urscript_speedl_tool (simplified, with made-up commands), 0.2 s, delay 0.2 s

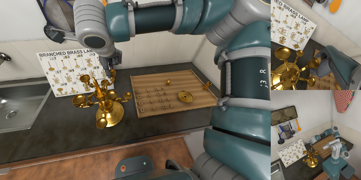R -113 259 326, -4 100 -3, 0 3 100, 24, tips 15 19 125, 15 71 125, 6 45 62, -10 43 56, -22 42 51. Base. Head -10 50. Camera 543, 0 77 64, 100 0 0

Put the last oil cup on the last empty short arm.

speedl(in_tool([-0.001, 0.000, 0.026, 0.00, 0.00, 0.00]), a=5)
rq_move(233)
set_thumb([0.000, 0.000, 0.000])
set_index([0.000, 0.000, 0.000])
set_middle([0.000, 0.000, 0.000])
set_ring([0.000, 0.000, 0.000])
set_little([0.000, 0.000, 0.000])
set_base([0.000, 0.000, 0.00])
set_head([0.00, 0.00])
